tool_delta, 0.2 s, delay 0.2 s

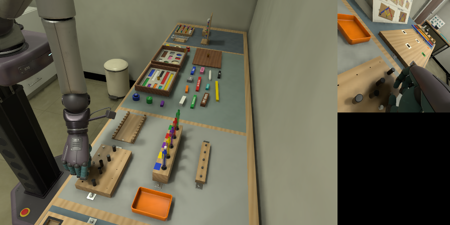R -232 618 420, 0 100 0, 11 0 -99, 7, tips 18 31 106, 18 63 108, 6 43 74, -10 41 66, -21 39 60. Base. Camera 649, 3 64 77, 100 -5 0

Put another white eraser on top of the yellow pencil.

R499500511500500500501t500501500i500500500m500500500r500500500l500500499 B500500500
